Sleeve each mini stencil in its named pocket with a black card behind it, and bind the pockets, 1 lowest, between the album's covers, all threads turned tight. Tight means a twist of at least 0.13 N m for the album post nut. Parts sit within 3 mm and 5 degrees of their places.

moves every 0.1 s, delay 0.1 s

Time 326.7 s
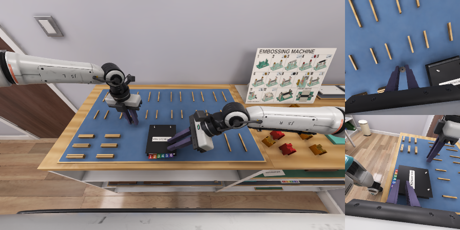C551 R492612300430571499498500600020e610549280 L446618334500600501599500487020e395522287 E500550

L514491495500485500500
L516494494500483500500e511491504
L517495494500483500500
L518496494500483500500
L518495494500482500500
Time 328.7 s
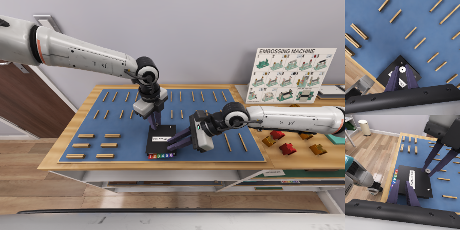C551 R492612300430571499498500600020e610549280 L477611323500600500558500582020e415512294 E500550

hold
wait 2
R500501500 L499501501
R499503500 L497502503
R499505500 L494503505
R500505500 L493504505
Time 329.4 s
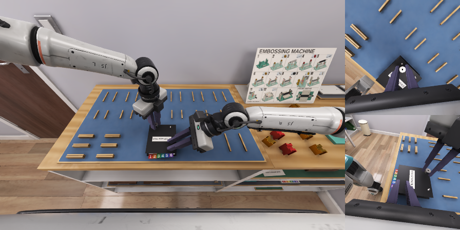C550 R492613300430571499498500600020e610549280 L476611324500600500558500582020e415513294 E500550

R500505500 L495505504
R500504500 L498506502
L499505501
R501503499500500500500 L500505500
L500504500
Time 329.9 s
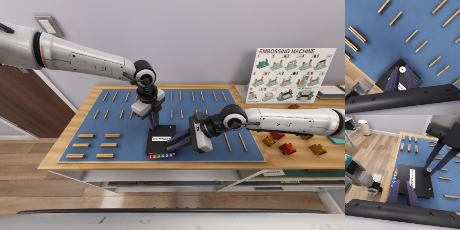C550 R492614300429571499498500600020e610550280 L474614326500600500558500582020e414514294 E500550

L500503500
hold
hold
L500501500500523500500e499501500
L500501500500546500500
L500501500500554500500
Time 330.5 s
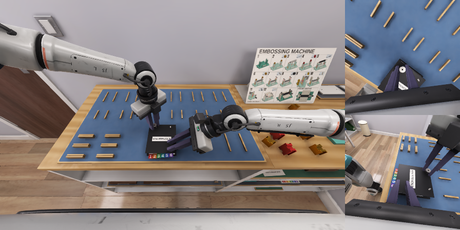C550 R492614300429570499498500600020e610550280 L474615326500600500568500573020e414515295 E500550

L500501500500554500500
L500501500499554500500
L500501500499554500500e498506501
L500501500500555500500
L500501500500555500500
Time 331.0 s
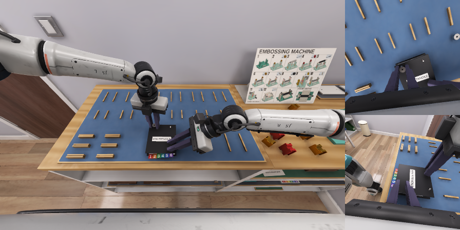C550 R492614300429570499498500600020e610550279 L474615325500600500598500479020e412519295 E500550

L500501500500554500500
L500501500500554500500
L500501500500555500500e499503500
L500501500500555500500
L500501500500555500500
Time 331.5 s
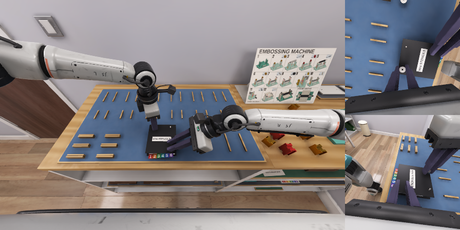C550 R492614300429570499498500600020e610550280 L474615326500600500521500402020e410522295 E500550

L500501500499554500500
L500501500499554500500
L500501500500555500500e499503500
L500501500500555500500
L500501500500554500500
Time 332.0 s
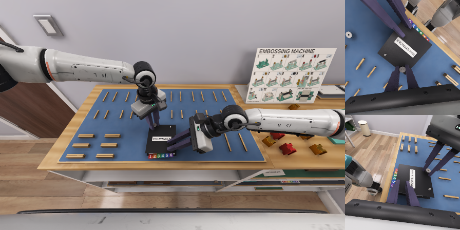C550 R492614300429570499498500600020e610550279 L474615326500600500426500432020e409525295 E500550

L500501500500554500500
L500501500500555500500
L500501500500555500500e500500500
L500501500500554500500
L500501500500554500500
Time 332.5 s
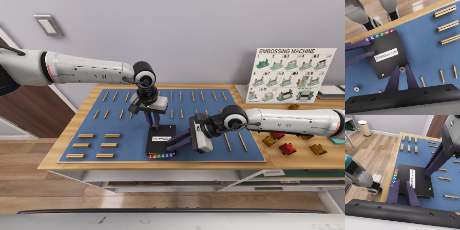C550 R492614300429570499498500600020e610550279 L474615325500600500404500529020e408527295 E500550

L500501500500551500510
L500501500500533500509
L500501500500513500500
hold
hold
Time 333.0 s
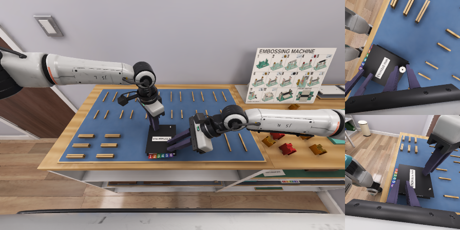C550 R492614300429570499498500600020e610550279 L474615325500600500438500579026e408528295 E500550

hold
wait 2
L500500501500477500500
L500500501500454500500e502494500
L500500500500446500500
L500500500500446500500
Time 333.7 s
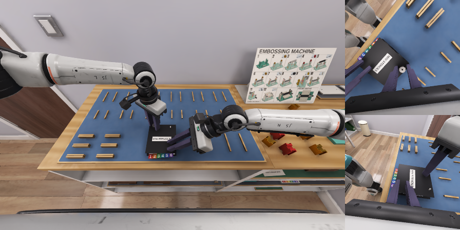C550 R492614300429570499498500600020e610550279 L474615326500600500421500562029e408527295 E500550

L500500500500446500500
L500500500500446500500
L500500500500446500500
L500500500500446500500e502494500
L500500500500446500500
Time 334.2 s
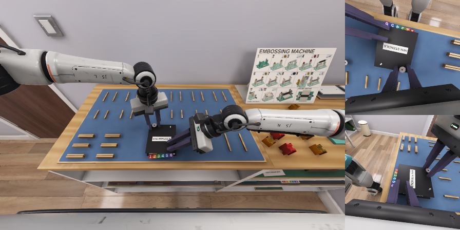C550 R492614300429570499498500600020e610550279 L474615325500600500411500455029e409526295 E500550

L501500500500446500500
L500500500500445500500
L500500501500445500500e501494499
L500500501500446500500
L500500500500446500500
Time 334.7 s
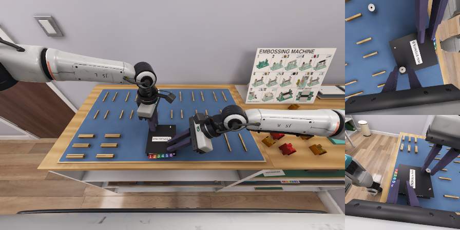C550 R492614300429570499498500600020e610550279 L474615326500600500494500400029e410523295 E500550

L500500500500446500500
L500500500500446500500e501493499
L500500500501446500500
L500500500501446500500
L500500500500446500500
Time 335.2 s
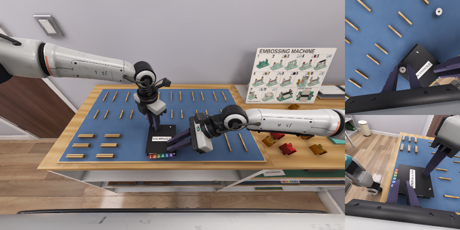C550 R492614300429570499498500600020e610550279 L474615325500600500582500443029e411520295 E500550

L500500500500446500500e504493500
L500501500500445500500
L500500500500445500500
L500500501500446500500e505492499
L500500500500446500500
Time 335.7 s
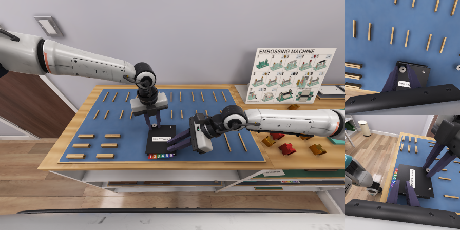C550 R492614300429570499498500600020e610550279 L474615325500600500590500543029e412518295 E500550

L500500500500446500500
L500500500500450500481
L500500500500468500500
L500500500500491500500
L500500500499520500500
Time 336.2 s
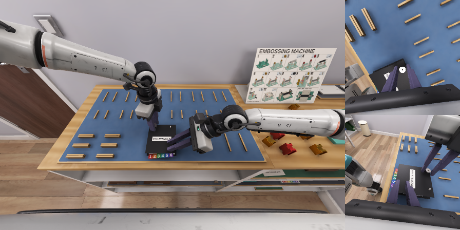C550 R492614300429570499498500600020e610550279 L474615326500600500524500597029e415513294 E500550

L500500500500543500500
L500500500500553500500e497505501
L500500500500554500500
L500500500500554500500
L500500500500554500500
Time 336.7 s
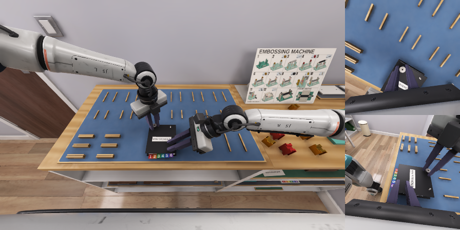C550 R492614300429570499498500600020e610550279 L474615325500600500583500556020e413516295 E500550

L500500500500554500500
L500500500500555500500
L500500500500555500500
L500500500500554500500e498504500
L500500500500554500500
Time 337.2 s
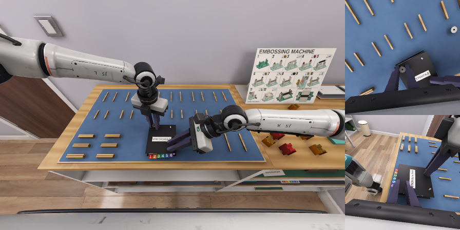C550 R492614300429570499498500600020e610550279 L474615325500600500590500457020e411521295 E500550

L500500500500554500500
L500500500499554500500
L500500500499554500500e499503500
L500500500500554500500
L500500500500555500500
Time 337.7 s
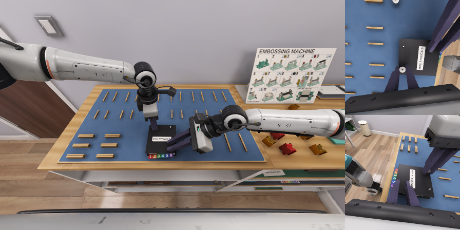C550 R492614300429570499498500600020e610550279 L474615325500600500510500401020e410523295 E500550

L500500500500555500500
L500500500500554500500
L500500500500554500500e499502500
L500500500500554500500
L500500500500554500500
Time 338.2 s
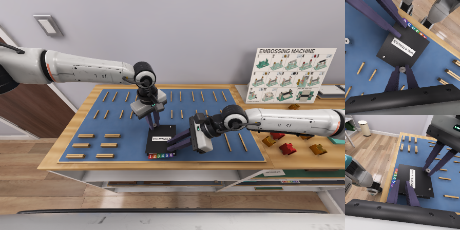C550 R492614300429570499498500600020e610550279 L474615325500600500420500441020e409526295 E500550

L500500500499554500500
L500500500499555500500e499503500
L500500501500555500500
L500500501500554500500
L500500501500550500510e500500500
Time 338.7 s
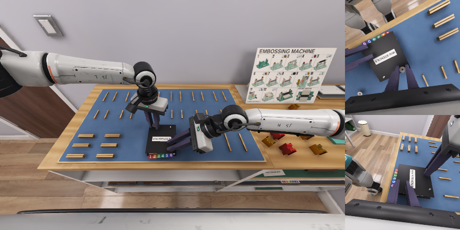C550 R492614300429570499498500600020e610550279 L474615325500600500408500539020e408528295 E500550

L500500500500532500500
L500500500500513500500
hold
hold
hold
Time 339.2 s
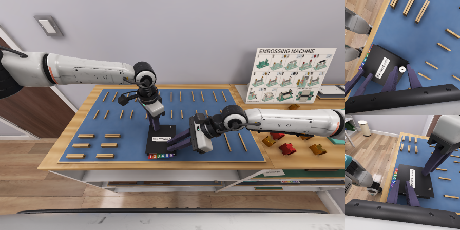C550 R492614300429570499498500600020e610550279 L474615325500600500438500579030e408528295 E500550

hold
L500500500500477500500
L500500500500454500500
L500500501500446500500
L500500501500446500500
L500500500500446500500e502494500
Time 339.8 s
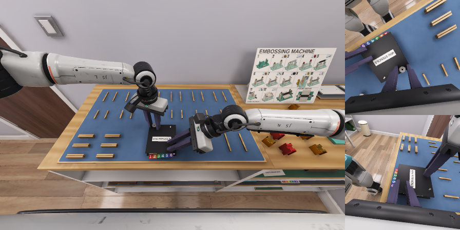C550 R492614300429570499498500600020e610550279 L474615326500600500403500525030e408528295 E500550

L500500500500446500500
L500500500500446500500
L500500500500446500500
L500500500500446500500
L501500500500446500500e503493500
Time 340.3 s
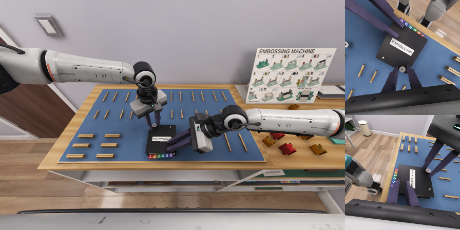C550 R492614300429570499498500600020e610550279 L474615326500600500429500430030e409526295 E500550

L501500500500445500500
L500500501500445500500
L499500500500446500500
L499500500500446500500
L500500500500446500500
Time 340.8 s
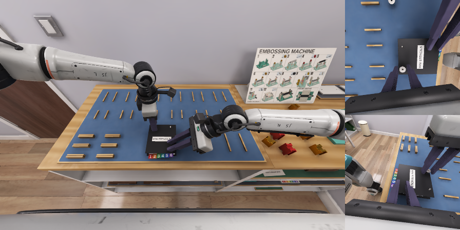C550 R492614300429570499498500600020e610550279 L474615325500600500524500403030e410523295 E500550

L500500500500446500500e504492500
L500500501500446501500
L500500500500446500500
L500501500500446500500
L500500500500446500500
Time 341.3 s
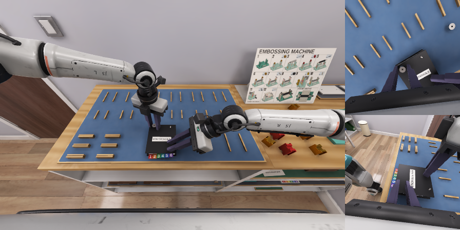C550 R492614300429570499498500600020e610550279 L474615325500600500592500462030e411520295 E500550

L501500500500446500500e504491499
L500500500500445501500
L500500501500445501500
L500500500500446500500
L499500500500446500500
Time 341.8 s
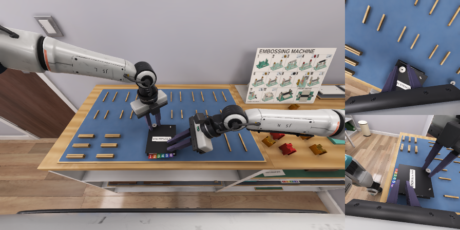C550 R492614300429570499498500600020e610550279 L474615326500600500573500568030e413516295 E500550

L500500500500450500480
L500501500500468500500
L500500500500491500500
L500500500500520500500
L500500501500543500500e499504501
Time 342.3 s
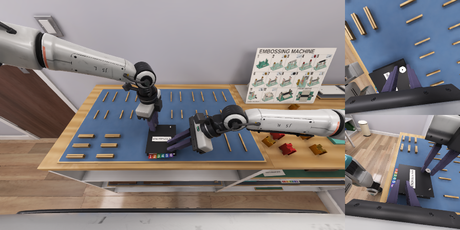C550 R492614300429570499498500600020e610550279 L474615325500600500528500596021e414514295 E500550

L500500500500553500500
L500500500500554500500
L500500500500554500500
L500500500500554500500
L500500500500554500500
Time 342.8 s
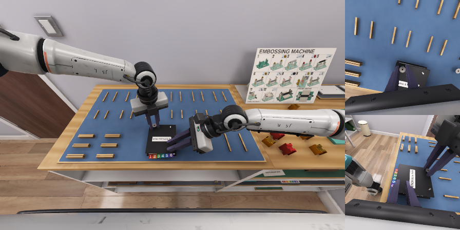C550 R492614300429570499498500600020e610550279 L474615325500600500592500538020e412518295 E500550

L500500500500555500500
L500500500500555500500e498504500
L500500500499554500500
L500500500499554500500
L500500500500554500500
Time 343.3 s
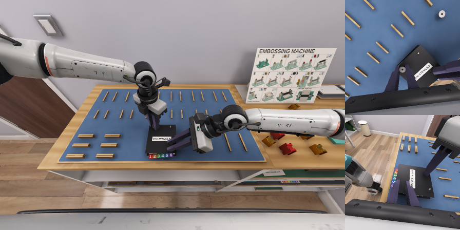C550 R492614300429570499498500600020e610550279 L474615325500600500573500432020e411521295 E500550

L500500500500554499500e498503500
L500500500500554500500
L500500500500554500500
L500500500500555500500
L500500500500555500500
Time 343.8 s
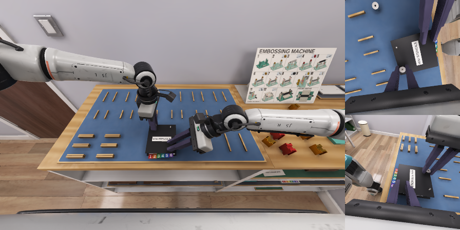C550 R492614300429570499498500600020e610550279 L474615325500600500490500401020e409524295 E500550

L500500501499554500500
L500500501499554500500e500500500
L500500501500554500500
L500500501500554500500
L500500501500554500500
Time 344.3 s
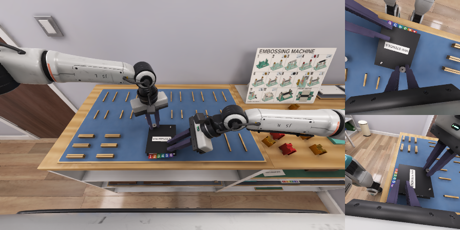C550 R492614300429570499498500600020e610550280 L474615325500600500405500468020e409526295 E500550

L500500501500555500500
L500500501500555500500
L500500501500554500500e500500500
L500500501500550499510
L500500501500532499500
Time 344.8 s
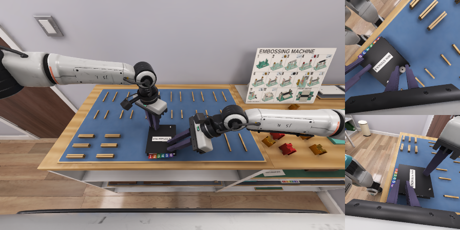C550 R492614300429570499498500600020e610550280 L474615325500600500424500565020e408528295 E500550

L500500501500513500500
hold
hold
L500500499
hold
hold
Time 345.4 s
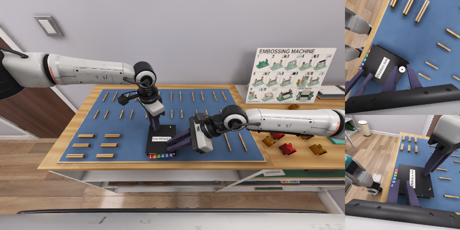C550 R492614300429570499498500600020e610550279 L474615326500600500438500579030e408528295 E500550

hold
L500500500500477500500
L500500500500454500500
L500500500500446500500
L500501500500446500500e502494500
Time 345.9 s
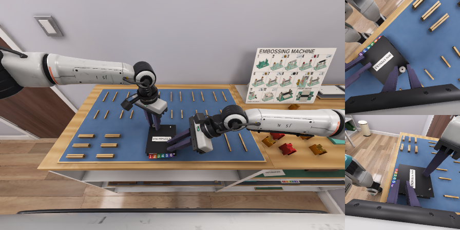C550 R492614300429570499498500600020e610550279 L474615325500600500410500544030e408528295 E500550

L500501500500446500500
L500500500500446500500
L500500500500446500500
L500500501500446500500
L501500500500446500500
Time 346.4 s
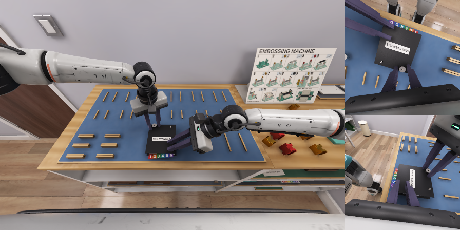C550 R492614300429570499498500600020e610550279 L474615325500600500416500446030e409526295 E500550

L500500500500446500500e502495500
L500500500500446500500
L500500500500445500500
L500500500500445500500e503494500
L500500501500446500500
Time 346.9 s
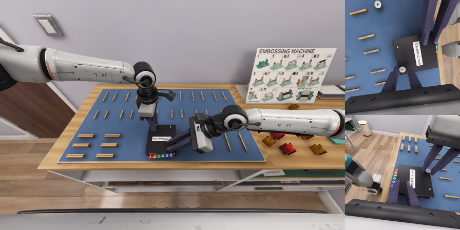C550 R492614300429570499498500600020e610550279 L474615325500600500504500400030e409524295 E500550

L500500501500446500500
L500500500500446500500
L500500500500446500500
L500500500500446500500e504492500
L500500500500446500500
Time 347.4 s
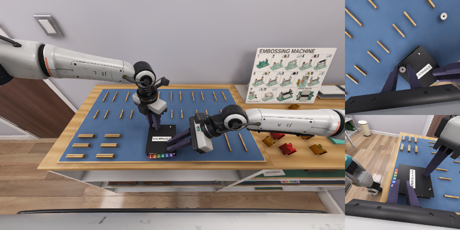C550 R492614300429570499498500600020e610550279 L474615326500600500588500452030e410522295 E500550

L500500500500446501500
L500501500500446501500
L500500500500445500500
L500500500500445500500e504491499
L500500501500446500500
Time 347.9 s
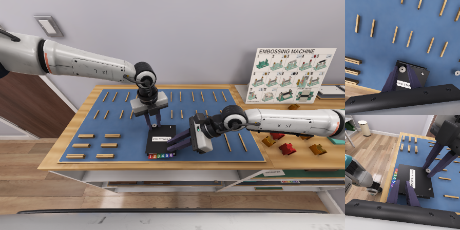C550 R492614300429570499498500600020e610550279 L474615325500600500586500552030e412518295 E500550

L500500500500446500500
L500500500500450500480
L500500500500468500500
L500500500500491500500
L500500500500520500500
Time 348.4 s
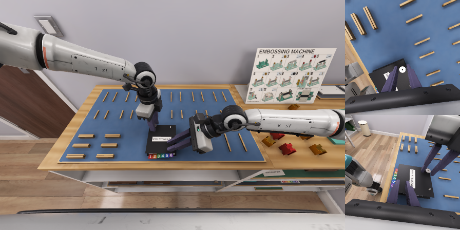C550 R492614300429570499498500600020e610550279 L474615325500600500524500597030e414514295 E500550

L500500500500543500500
L500500500500553500500
L500500501500554500500e499505501
L500500501500554500500
L500500501500554500500
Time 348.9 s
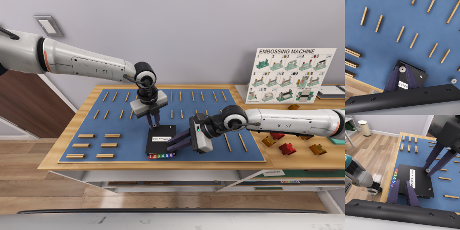C550 R492614300429570499498500600020e610550279 L474615325500600500583500556021e413517295 E500550

L500500501500554500500
L500500501500555500500
L500500500500555500500
L500500500500554499500
L500500500500554500500e498504500
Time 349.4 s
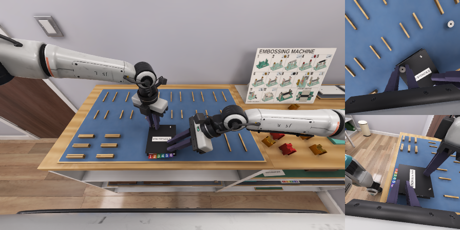C550 R492614300429570499498500600020e610550279 L474615325500600500586500448021e411521295 E500550

L500500500500554500500
L500500500500554500500
L500500500499554500500e499502500
L500500500499554500500
L500500500500555500500
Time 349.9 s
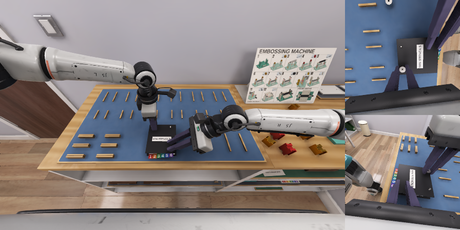C550 R492614300429570499498500600020e610550279 L474615325500600500510500401020e410523295 E500550

L500500500500555500500
L500500500500554500500
L500500500500554500500
L500500501500554500500e500500500
L500500501500554500500
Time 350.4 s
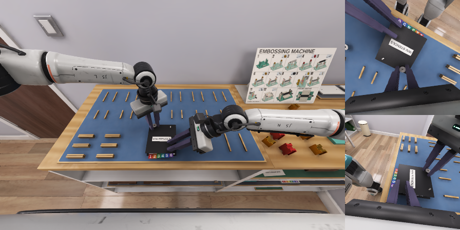C550 R492614300429570499498500600020e610550279 L474615325500600500414500449020e409527295 E500550

L500500501500555500500
L500500501500555500500
L500500501500554500500
L500500501500554500500
L500500501500551500510e500500500
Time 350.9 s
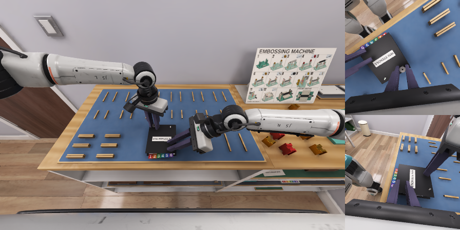C550 R492614300429570499498500600020e610550280 L474615325500600500412500548020e408528295 E500550

L500500501500532500500
L500500500500512500500
L500500500500503500500
hold
hold
